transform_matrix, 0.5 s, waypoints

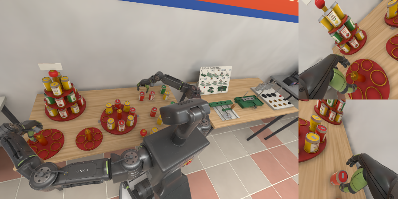R 622 -189 127, 0 0 -100, 78 63 1, 63, tips 15 7 124, 24 86 126, 6 86 125, -10 41 66, -21 39 60. L 506 595 140, -1 0 -100, -94 34 1, 64, tips 15 -7 125, 24 -86 126, 7 -86 125, -10 -40 66, -21 -39 59. Base. Camera -124 352 972, 53 -46 -71, -50 -85 17
right matrix: -0.630 0.777 0.003 0.622 0.777 0.630 0.005 -0.189 0.002 0.005 -1.000 0.127; gripper: 0.063; thumb: 0.015 0.007 0.124; index: 0.024 0.086 0.126; middle: 0.006 0.086 0.125; ring: -0.010 0.041 0.066; little: -0.021 0.039 0.060
left matrix: -0.345 -0.939 -0.012 0.506 -0.939 0.345 0.004 0.595 0.001 0.013 -1.000 0.140; gripper: 0.064; thumb: 0.015 -0.007 0.125; index: 0.024 -0.086 0.126; middle: 0.007 -0.086 0.125; ring: -0.010 -0.040 0.066; little: -0.021 -0.039 0.059
base: 0.000 0.000 0.000

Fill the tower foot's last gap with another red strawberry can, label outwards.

right matrix: -0.637 0.771 0.002 0.627 0.771 0.637 -0.005 -0.194 -0.005 -0.002 -1.000 0.118; gripper: 0.064; index: 0.024 0.086 0.125; ring: -0.010 0.041 0.065
left matrix: -0.345 -0.939 -0.013 0.505 -0.939 0.345 0.004 0.595 0.001 0.014 -1.000 0.139; index: 0.024 -0.086 0.125; little: -0.022 -0.039 0.060
